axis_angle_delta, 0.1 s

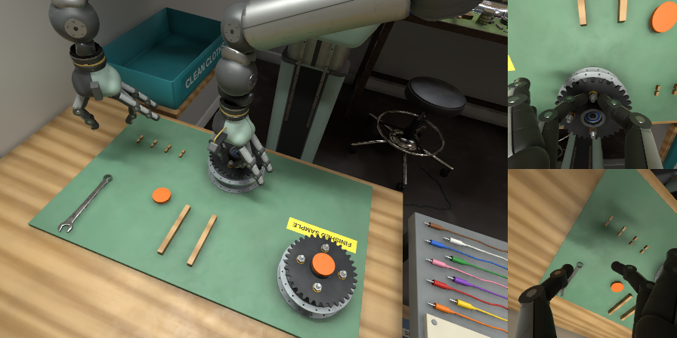R 466 -390 145, -1 0 -100, -64 77 0, 58, tips 0 -39 145, 23 103 129, 0 37 146, -23 101 131. L 428 -95 104, 0 0 -100, -15 -99 0, 14, tips 0 17 144, 23 -93 137, 0 -15 146, -23 -93 137. Base. Camera 869 65 626, -64 -15 -76, -34 94 10

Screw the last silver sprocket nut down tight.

right position: 0.0 0.0 0.0; gripper: 5.8; thumb: 0.0 0.0 0.0; index: 0.0 0.0 0.0; middle: 0.0 0.0 0.0; ring: 0.0 0.2 -0.2
left position: -0.1 -0.1 -0.1; rotation: 0.00 0.00 1.00 29.0; gripper: 1.8; thumb: 0.0 0.2 0.1; index: 0.0 -0.8 -0.6; middle: 0.0 -0.2 0.1; ring: 0.0 -0.8 -0.6
base: 0.0 0.0 0.0
